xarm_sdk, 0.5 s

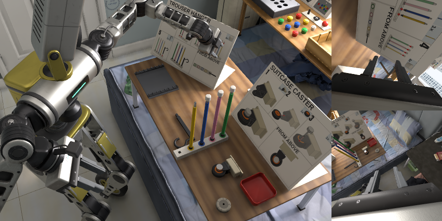R 376 -278 760, 57 30 -77, 48 -88 1, 38. L 402 602 508, 28 53 -80, 11 81 57, 48. Base. Camera 681 -559 1455, -27 59 -76, 91 42 0
right.set_servo_cartesian([376.2, -277.8, 759.6, 179.5, -39.9, 28.9])
right.set_gripper_position(292)
left.set_servo_cartesian([401.9, 602.4, 508.4, 144.5, 9.7, 165.2])
left.set_gripper_position(368)
base.move(0.0, 0.0, 0.0)

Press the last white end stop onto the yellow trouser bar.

left.set_servo_cartesian([423.1, 598.5, 493.0, 140.2, -0.1, 149.9])
